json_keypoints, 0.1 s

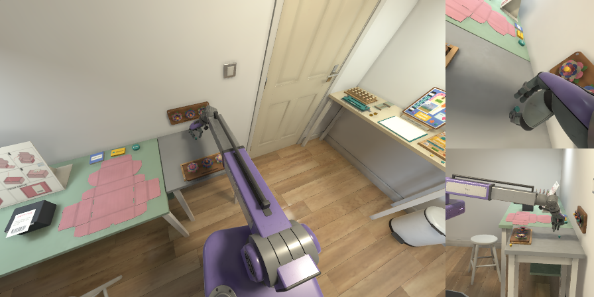R 785 230 64, -1 0 -100, 27 96 -1, 27, tips 15 27 123, 24 68 123, 6 69 123, -9 32 78, -18 32 70. Base. Camera 32 160 816, 63 -10 -77, -15 -99 0
{"arm": {"points": [786.4, 230.8, 184.4, 779.1, 207.9, 64.5, 791.5, 252.9, 64.3], "thumb": [15.2, 26.6, 122.6], "index": [23.9, 67.9, 122.9], "middle": [6.0, 68.5, 123.1], "ring": [-8.6, 31.5, 78.3], "little": [-18.4, 32.1, 70.3]}, "base": [0.0, 0.0, 0.000]}

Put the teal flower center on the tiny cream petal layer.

{"arm": {"points": [812.3, 240.1, 162.7, 806.1, 217.2, 42.8, 818.3, 262.0, 42.6], "thumb": [15.3, 26.7, 122.5], "index": [23.9, 67.1, 123.1], "middle": [5.9, 69.2, 123.0], "ring": [-8.7, 31.3, 77.5], "little": [-18.1, 32.4, 70.8]}}
